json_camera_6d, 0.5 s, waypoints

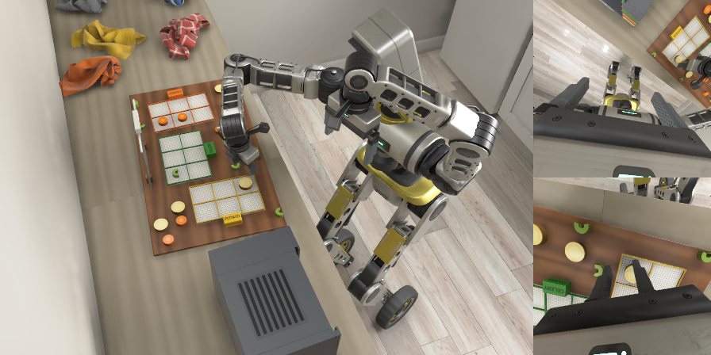R -57 -34 1653, 16 51 85, 66 58 -48, 36. L 182 -75 1219, 0 63 78, -64 -59 48, 110. Base. Camera 1330, 0 -63 -78
{"right": {"position": [-0.057, -0.034, 1.653], "rotation": [0.733, -0.636, 0.241, 0.661, 0.580, -0.477], "gripper": 0.036}, "left": {"position": [0.182, -0.075, 1.219], "rotation": [-0.766, 0.503, -0.401, -0.643, -0.594, 0.483], "gripper": 0.110}, "base": [0.000, 0.000, 0.000]}

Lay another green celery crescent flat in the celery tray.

{"right": {"position": [-0.030, -0.108, 1.725], "rotation": [0.832, -0.532, 0.159, 0.526, 0.662, -0.534], "gripper": 0.036}, "left": {"position": [0.182, -0.076, 1.219], "rotation": [-0.766, 0.502, -0.402, -0.643, -0.594, 0.484], "gripper": 0.110}, "base": [0.000, 0.000, 0.000]}
